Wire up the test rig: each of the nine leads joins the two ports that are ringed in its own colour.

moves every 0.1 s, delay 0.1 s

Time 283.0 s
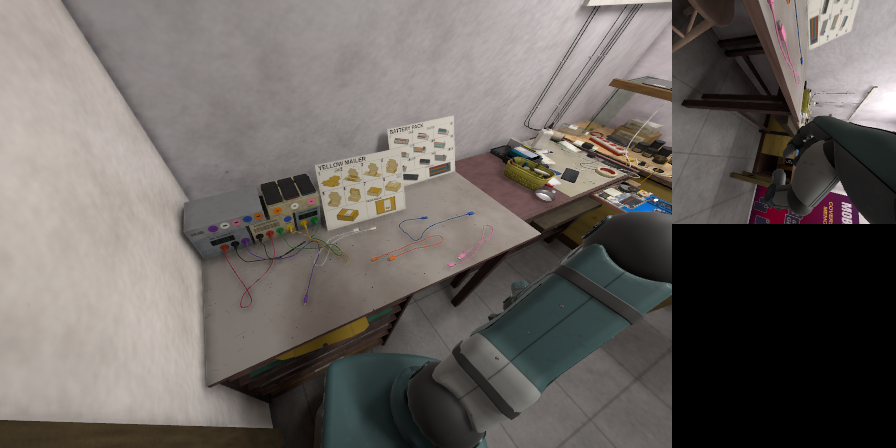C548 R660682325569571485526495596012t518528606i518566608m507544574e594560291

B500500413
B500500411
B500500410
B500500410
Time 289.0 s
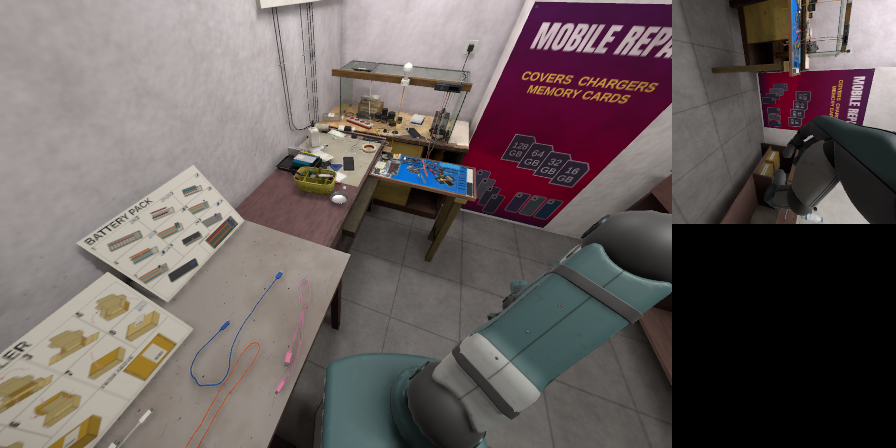C548 R659682325569571485526495596012t518528606i518566608m507544574e597560289

B500500582
B500500585
B500500587
B500500589
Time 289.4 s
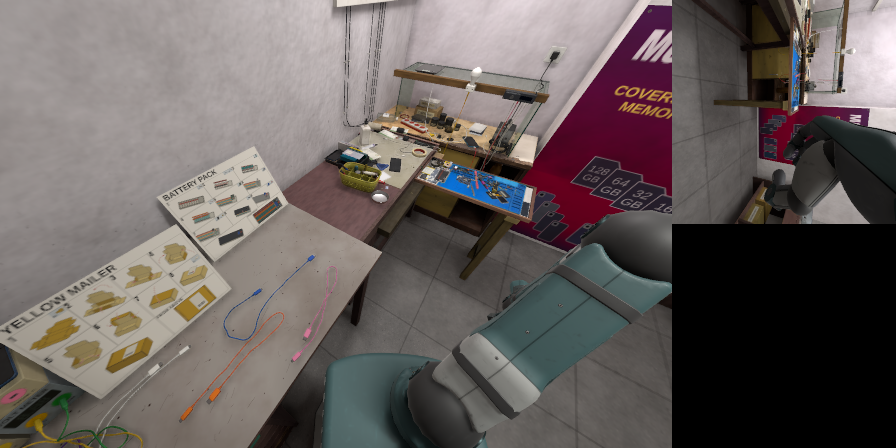C548 R659682325569571485526495596012t518528606i518566608m507544574e597560288

R500500501500500500500 B500500590
B500500590
B500500590
B500500590
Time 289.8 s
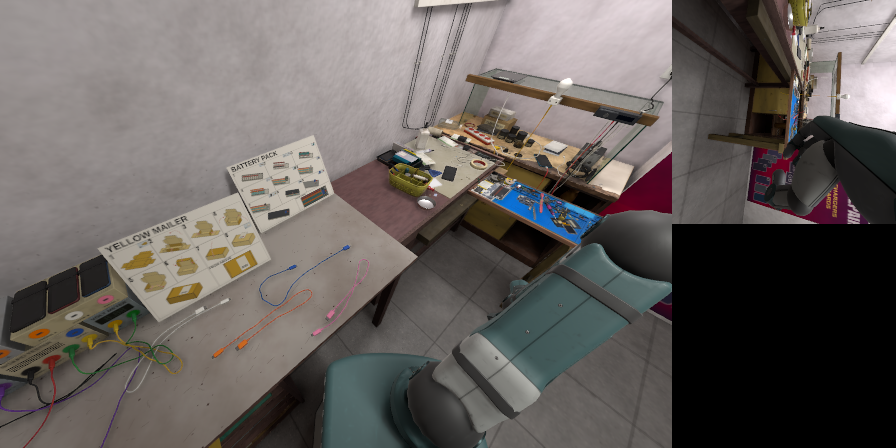C548 R659682326569571485526495596012t518528606i518566608m507544574e597560288

B500500589
B500500587
B500500584
B500500581
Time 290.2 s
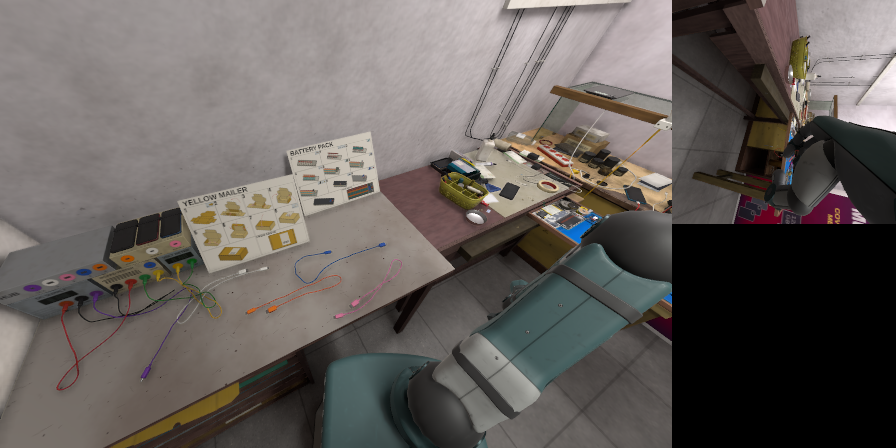C548 R659682326569571485526495596012t518528606i518566608m507544574e597560288

B500500577
B500500573
B500500568
B500500564
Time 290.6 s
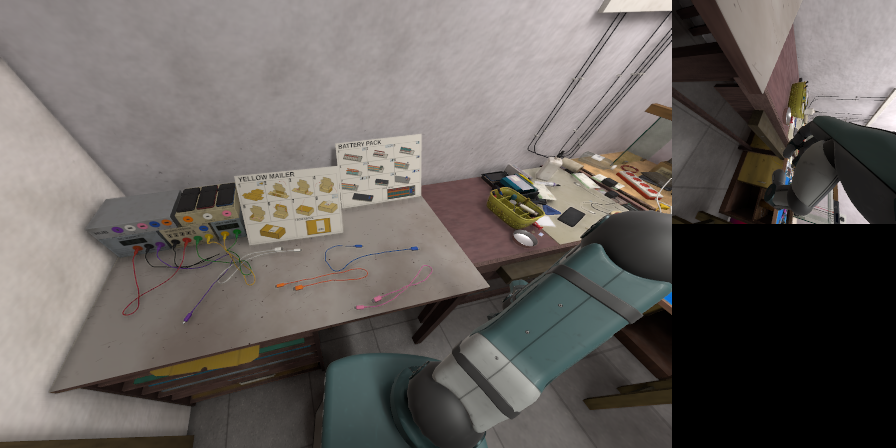C548 R659682326569571485526495596012t518528606i518566608m507544574e597560289

B500500558
R500500500 B500500552
B500500546
R500500499 B500500539
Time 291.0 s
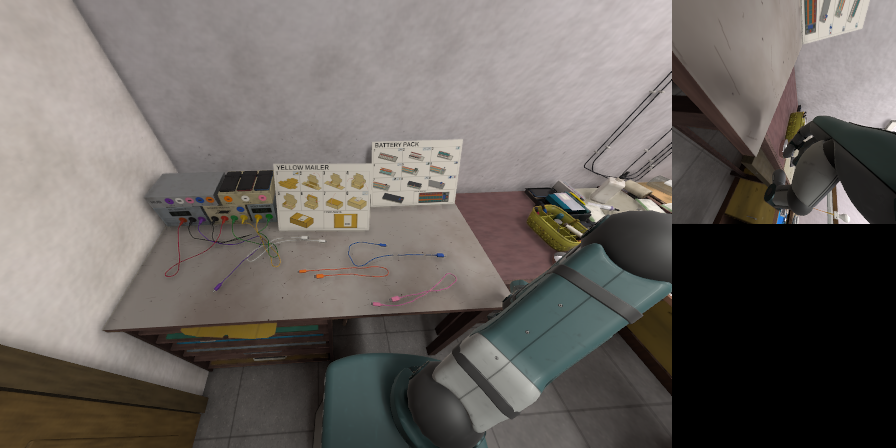C548 R659682326569571485526495596012t518528606i518566608m507544574e596560289

B500500533
B500500526
B500500519
B500500511
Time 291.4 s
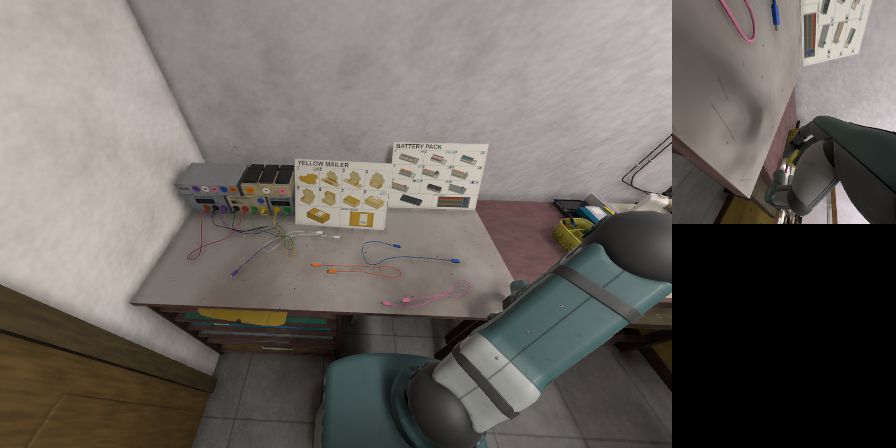C548 R659682325569571485526495596012t518528606i518566608m507544574e596560290

R501500499 B502500504
B511500501
B523500500
B531500500
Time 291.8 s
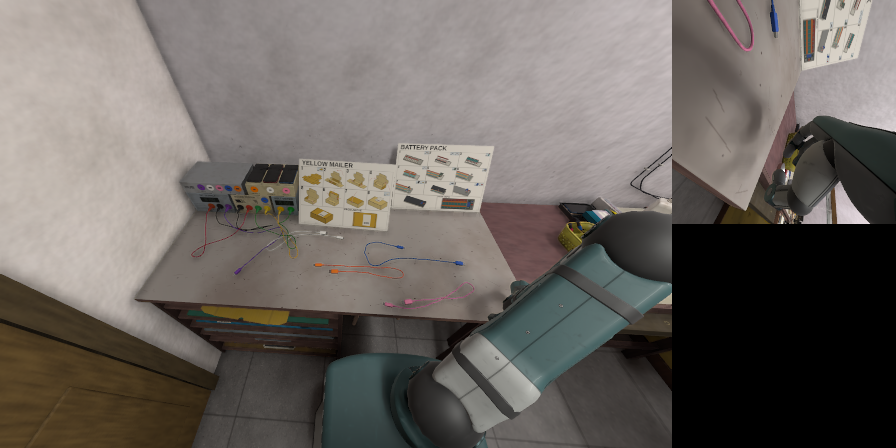C548 R659682326569571485526495596012t518528606i518566608m507544574e596560290

R500500502 B526500500
hold
hold
hold
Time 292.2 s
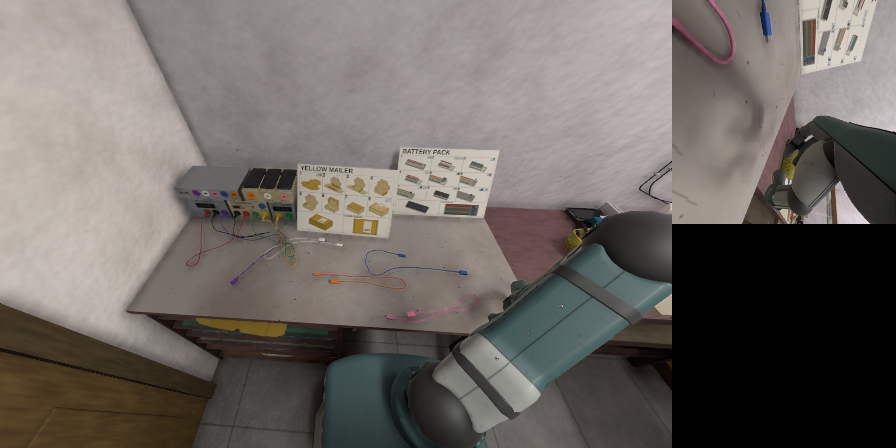C548 R659682325569571485526495596012t518528606i518566608m507544574e596560289

hold
hold
hold
R492498504500499501500
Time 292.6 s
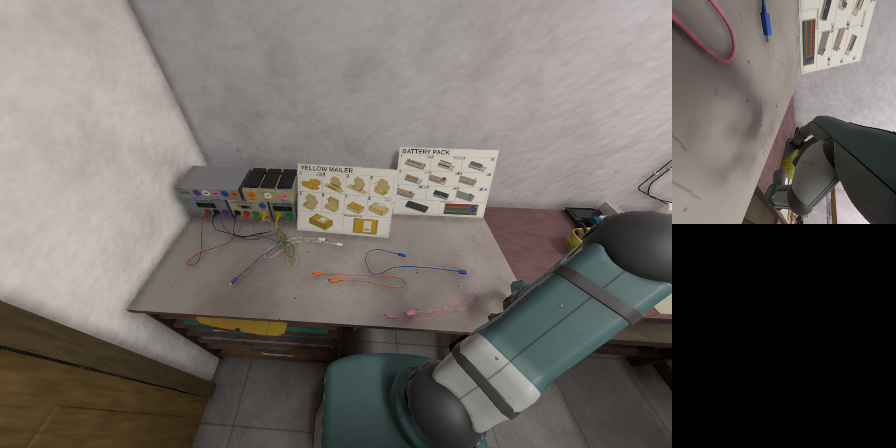C548 R659682325569571485526495596012t518528606i518566608m507544574e596560290

R483497511501498503500
R468495521502496506500
R456493529502494509500
R447492535502493510500
